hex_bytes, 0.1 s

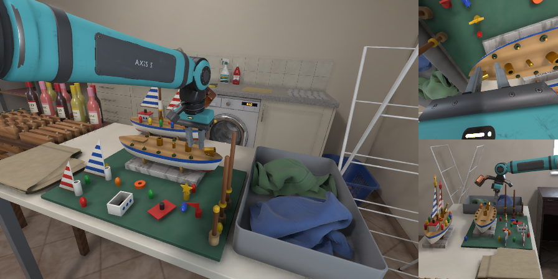R -29 271 585, 7 98 17, -92 -1 38, 28. Base. Camera 443, 2 40 92, 100 -5 0

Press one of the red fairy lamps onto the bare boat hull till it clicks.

8C57D58BF80678A7FEBED800800800
